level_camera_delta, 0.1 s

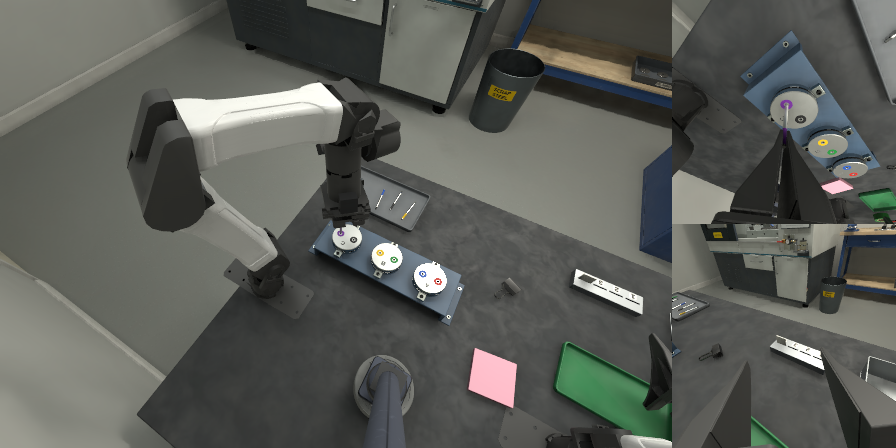R 542 505 125, -5 27 96, 99 -14 9, 75. L 11 518 364, 4 96 -26, 99 0 16, 4. Camera 633, 0 83 56, 100 0 0

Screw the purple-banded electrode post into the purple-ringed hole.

R500500500500500500500 L500500500500500500515
